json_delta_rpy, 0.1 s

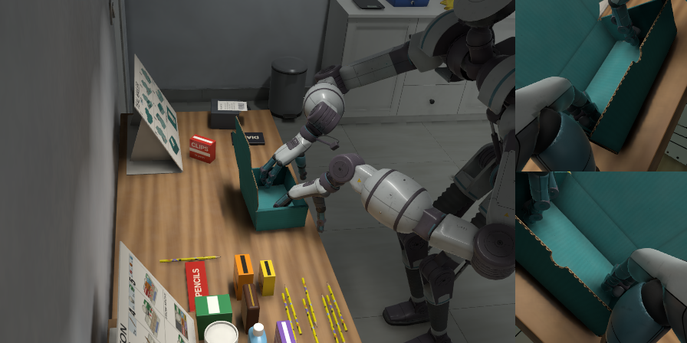R 661 -82 36, -1 -14 -99, 99 12 -3, 113, tips 21 -8 153, 30 124 155, 7 125 154. L 676 145 35, 5 14 -99, -83 56 4, 102, tips 21 3 153, 30 -119 154, 7 -121 154. Base. Camera 1208 1431 1147, -23 -79 -56, -97 24 7

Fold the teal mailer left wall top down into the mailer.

{"right": {"position": {"x": 0.1, "y": -2.2, "z": -0.5}, "grip": 0.94}, "left": {"position": {"x": 0.0, "y": 2.7, "z": 0.2}, "grip": 0.75, "middle": {"middle_x": -0.8, "middle_y": 1.3, "middle_z": -0.2}}}
